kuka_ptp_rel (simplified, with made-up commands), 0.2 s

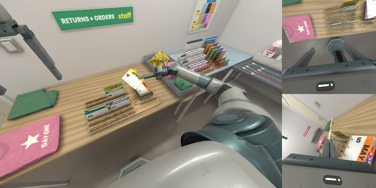R joints 30 63 -35 96 -43 48 -13, 624 -291 1013, 38 89 -24, 32 -37 -87, 2. L joints 122 37 -85 112 -56 102 -100, 461 153 1279, 0 0 -100, 0 -100 0, 128. Torso joints 741. Base. Camera 125 -38 1463, 59 -31 -75, -46 -89 0

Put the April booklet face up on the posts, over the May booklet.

R: PTP_REL {A1 -5.74, A2 1.26, A3 2.35, A4 0.76, A5 4.54, A6 -4.64, A7 0.65}
R: GRIP(0.0)
